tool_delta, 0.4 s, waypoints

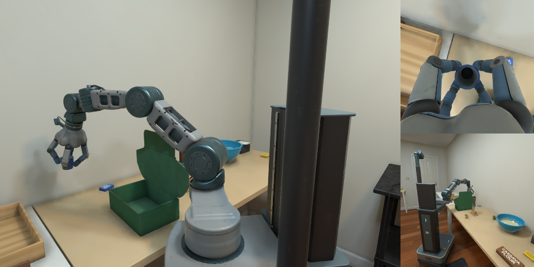R -537 299 916, -35 92 19, 90 28 33, 41, tips 0 -30 156, 30 0 157, 0 30 157, -30 0 157. Base. Camera 504, 0 20 98, 100 0 0

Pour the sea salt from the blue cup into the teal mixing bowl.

R519530613494505517485t500506498i492499497m498490496r512499495 B500500500
